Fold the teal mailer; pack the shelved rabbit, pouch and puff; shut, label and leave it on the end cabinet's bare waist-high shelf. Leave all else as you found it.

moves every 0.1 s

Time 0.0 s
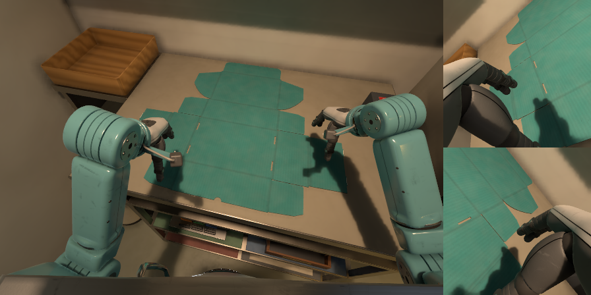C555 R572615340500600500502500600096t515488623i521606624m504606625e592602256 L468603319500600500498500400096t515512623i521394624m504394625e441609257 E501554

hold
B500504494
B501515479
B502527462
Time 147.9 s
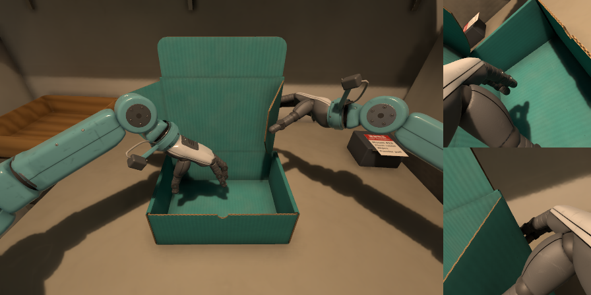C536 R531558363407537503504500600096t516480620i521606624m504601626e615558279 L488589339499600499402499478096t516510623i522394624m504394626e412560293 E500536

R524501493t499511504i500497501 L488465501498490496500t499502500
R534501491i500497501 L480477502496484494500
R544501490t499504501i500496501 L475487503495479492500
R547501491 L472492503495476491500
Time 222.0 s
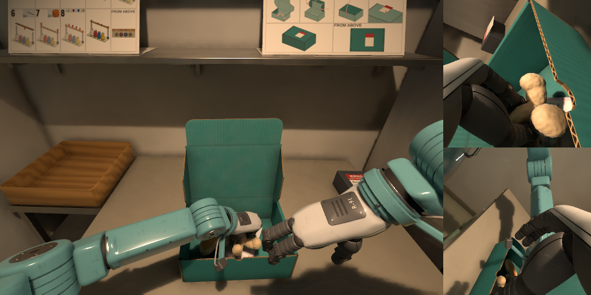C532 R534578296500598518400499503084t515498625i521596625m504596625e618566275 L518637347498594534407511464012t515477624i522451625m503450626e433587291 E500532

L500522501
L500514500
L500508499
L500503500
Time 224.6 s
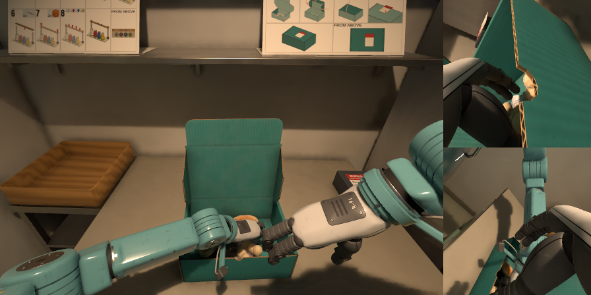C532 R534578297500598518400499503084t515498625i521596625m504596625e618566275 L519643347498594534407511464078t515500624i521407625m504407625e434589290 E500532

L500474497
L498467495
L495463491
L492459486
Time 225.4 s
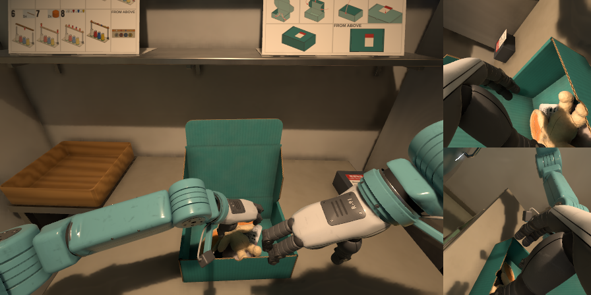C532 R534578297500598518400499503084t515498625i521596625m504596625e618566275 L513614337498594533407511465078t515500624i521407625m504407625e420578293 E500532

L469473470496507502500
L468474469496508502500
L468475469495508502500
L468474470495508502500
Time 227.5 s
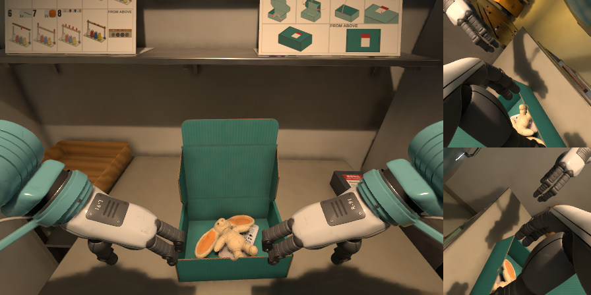C532 R534578297500598518400499503084t515498625i521596625m504596625e618566275 L471579297499599517400500496078t515500624i521407625m504407625e383556274 E500532

B498473500
R501500500 B498469500
B498464499
B497460499
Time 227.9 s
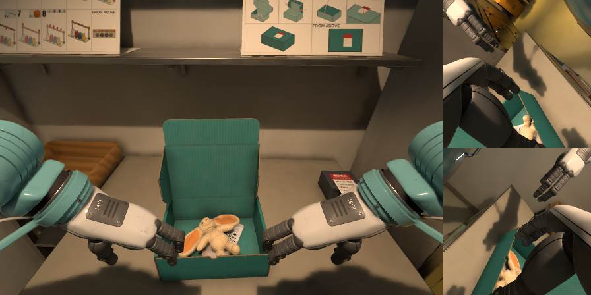C532 R534578297500598518400499503084t515498625i521596625m504596625e620566275 L471579297499599517400500496078t515500624i521407625m504407625e385556274 E500532

B497455500
B497451500
B497447500
B497443500
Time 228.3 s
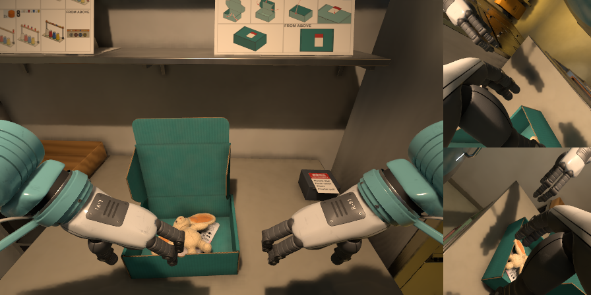C532 R534578296500598518400499503084t515498625i521596625m504596625e621566275 L471579297499599517400500496078t515500624i521407625m504407625e386556274 E500532

B496440500
B496438499
B496435499
B496433500
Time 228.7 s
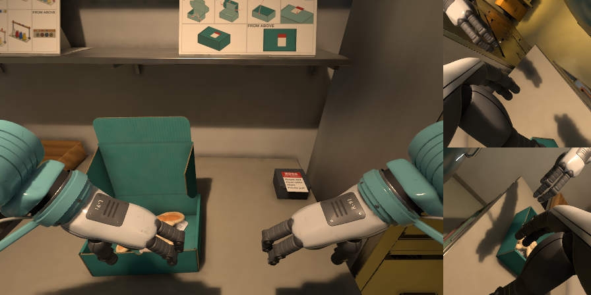C532 R534578297500598518400499503084t515498625i521596625m504596625e618566275 L471579297499599517400500496078t515500624i521407625m504407625e383556275 E500532

B496431500
B495429499
B495428499
B496428500
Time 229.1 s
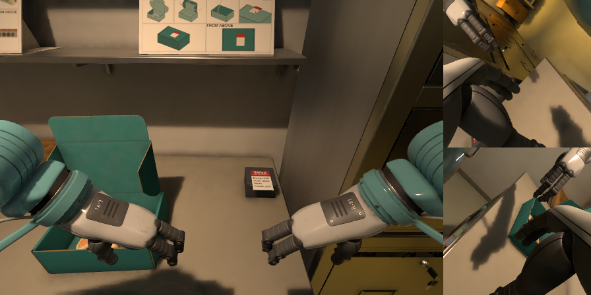C532 R534578297500598518400499503084t515498625i521596625m504596625e618566275 L471579297499599517400500496078t515500624i521407625m504407625e382556274 E500532

B496428500
L500500501 B495428499
B495429499
B496430500
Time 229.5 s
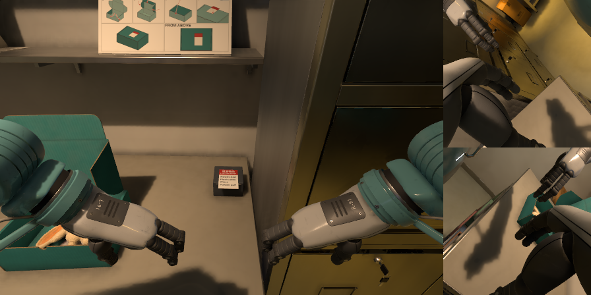C532 R534578297500598518400499503084t515498625i521596625m504596625e618566275 L471579297499599517400500496078t515500624i521407625m504407625e382556275 E500532

B496431500
B496433500
B496435499
B496438499
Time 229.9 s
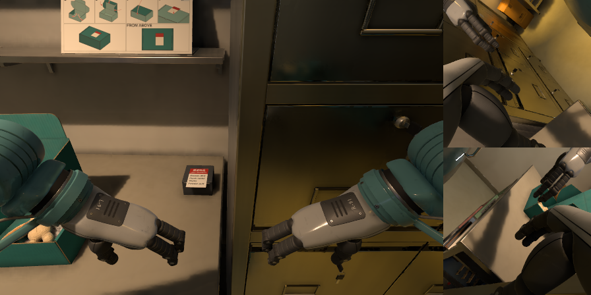C532 R534578297500598518400499503084t515498625i521596625m504596625e618566275 L471579297499599517400500496078t515500624i521407625m504407625e382556275 E500532

B496441500
B497444500
B497447500
B497451500
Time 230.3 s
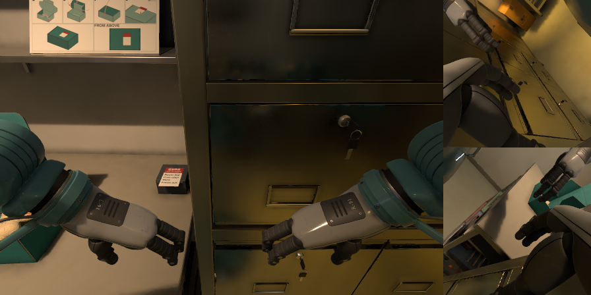C532 R534578297500598518400499503084t515498625i521596625m504596625e621566275 L471579297499599517400500496078t515500624i521407625m504407625e385556274 E500532

B497455499
B497460499
B498465500
B498469500
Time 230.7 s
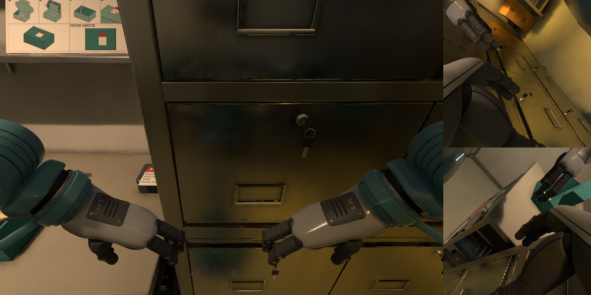C532 R534578297500598518400499503084t515498625i521596625m504596625e618566275 L471579297499599517400499496078t515500624i521407625m504407625e382556275 E500532

B498474500
B499479500
B499485500
B499490500
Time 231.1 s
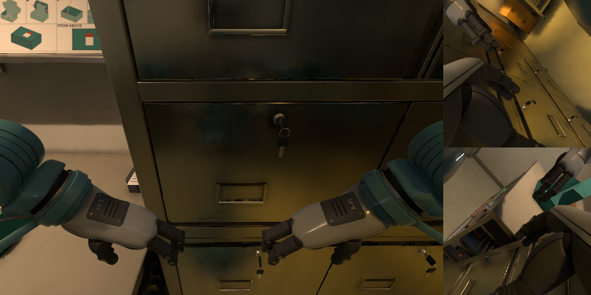C532 R534578297500598518400499503084t515498625i521596625m504596625e617566275 L471579297499599517400499496078t515500624i521407625m504407625e382556275 E500532

hold
B500497500
B500494500
B500489500
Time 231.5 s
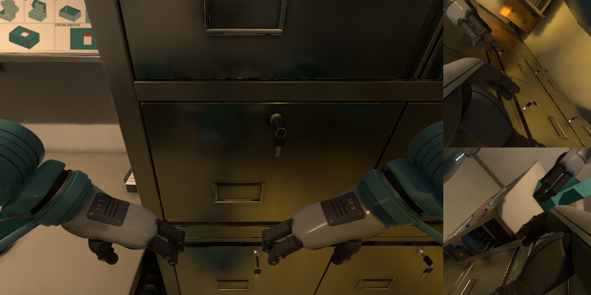C532 R534578296500598518400499503084t515498625i521596625m504596625e619566275 L471579297499599517400500496078t515500624i521407625m504407625e383556275 E500532

B499483499
B498477499
B498472499
B498468499
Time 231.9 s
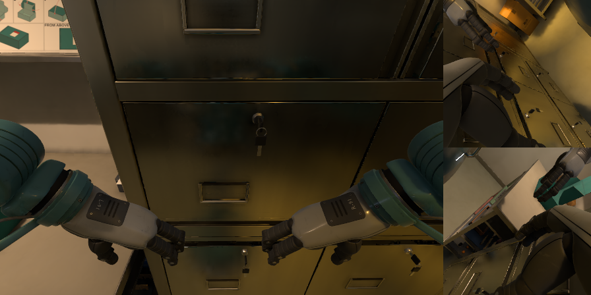C532 R534578296500598518400499503084t515498625i521596625m504596625e620566275 L471579297499599517400500496078t515500624i521407625m504407625e384556275 E500532

B498463499
B497458499
B497454499
B497450499
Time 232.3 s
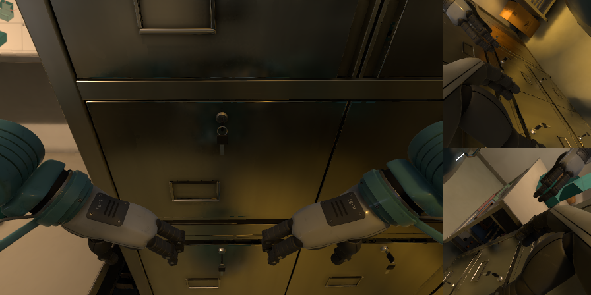C532 R534578297500598518400499503084t515498625i521596625m504596625e618566275 L471579297499599517400500496078t515500624i521407625m504407625e383556275 E500532

B497446499
B496443499
B496440499
B496437498
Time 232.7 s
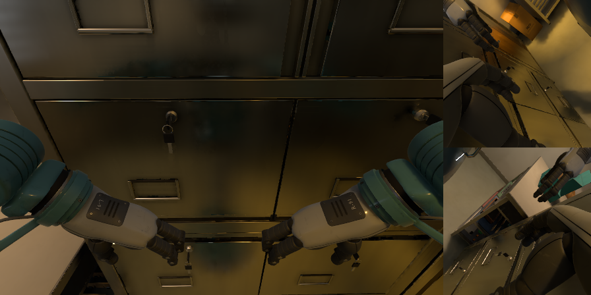C532 R534578296500598518400499503084t515498625i521596625m504596625e621566275 L471579297499599517400500496078t515500624i521407625m504407625e386556274 E500532

B496434498
B496432498
B496431499
B495430499
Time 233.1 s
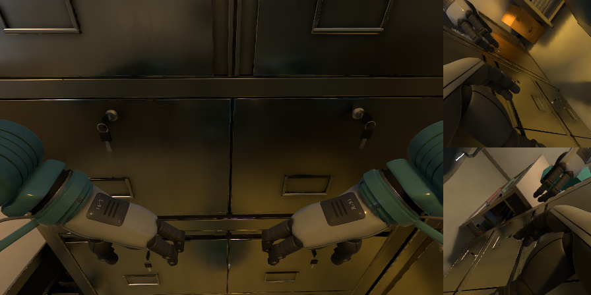C532 R534578296500598518400499503084t515498625i521596625m504596625e618566275 L471579297499599517400500496078t515500624i521407625m504407625e382556275 E500532

B495428498
B495428498
B495428498
B495428498
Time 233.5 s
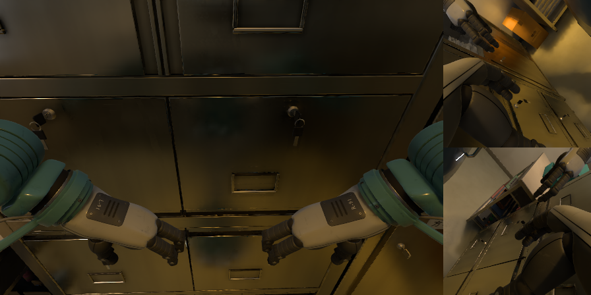C532 R534578296500598518400499503084t515498625i521596625m504596625e618566275 L471579297499599517400500496078t515500624i521407625m504407625e382556275 E500532

B496428498
B496430499
B496431499
B496433498
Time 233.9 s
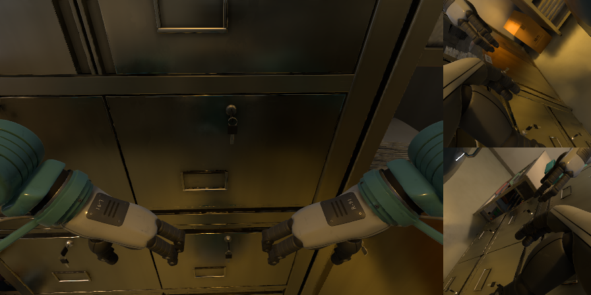C532 R534578296500598518400499503084t515498625i521596625m504596625e618566275 L471579297499599517400500496078t515500624i521407625m504407625e382556274 E500532

B496435498
B496438499
B496441499
B496444499
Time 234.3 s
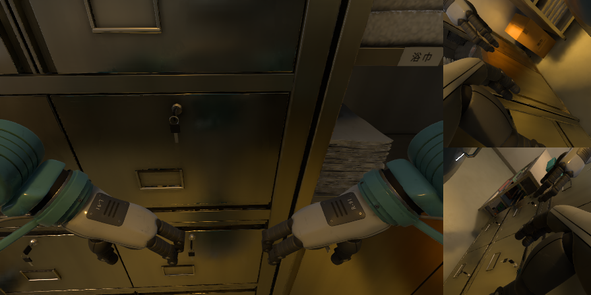C532 R534578296500598518400499503084t515498625i521596625m504596625e618566275 L471579297499599517400500496078t515500624i521407625m504407625e382556275 E500532

B496448499
B497452498
B497456498
B497460499
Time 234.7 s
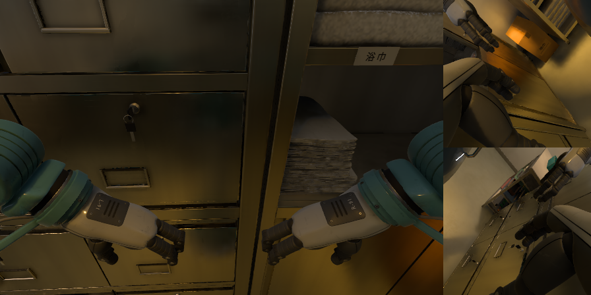C532 R534578296500598518400499503084t515498625i521596625m504596625e618566275 L471579297499599517400500496078t515500624i521407625m504407625e382556275 E500532

B498465500
B499470500
B499475499
B498480499
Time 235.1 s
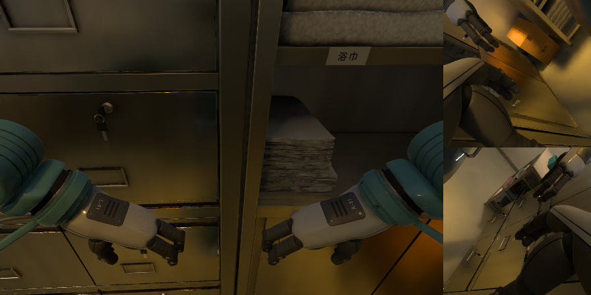C532 R534578296500598518400499503084t515498625i521596625m504596625e618566275 L471579297499599517400500496078t515500624i521407625m504407625e382556274 E500532

B499485500
B499490500
hold
B501496500
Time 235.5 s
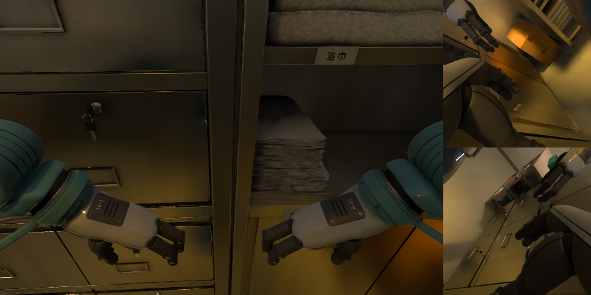C532 R534578296500598518400499503084t515498625i521596625m504596625e618566275 L471579297499599517400499496078t515500624i521407625m504407625e382556275 E500532

B502490500
B503481500
B504473500
B506465500
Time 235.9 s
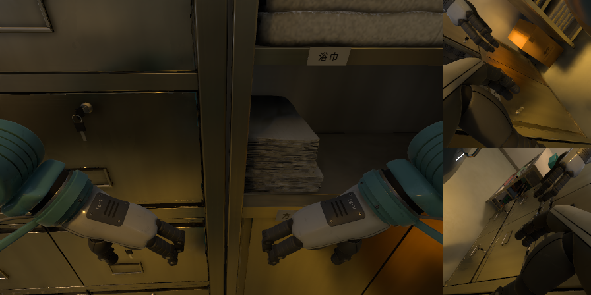C532 R534578296500598518400499503084t515498625i521596625m504596625e618566275 L471579297499599517400500496078t515500624i521407625m504407625e383556275 E500532

B507457500
B508451500
B508446499
B509441499
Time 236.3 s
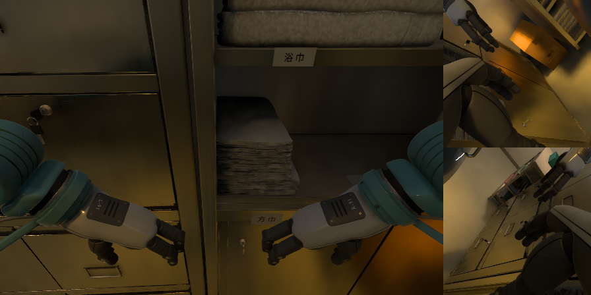C532 R534578296500598518400499503084t515498625i521596625m504596625e618566275 L471579297499599517400500496078t515500624i521407625m504407625e383556274 E500532

B510437500
B511435500
B511433500
B511432500
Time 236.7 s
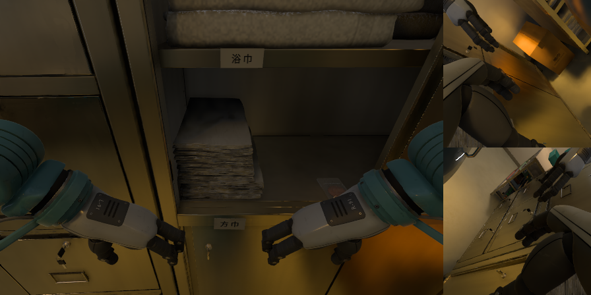C532 R534578296500598518400499503084t515498625i521596625m504596625e622566276 L471579297499599517400500496078t515500624i521407625m504407625e386556275 E500532

B511433500
B510435500
B510437500
B510440499
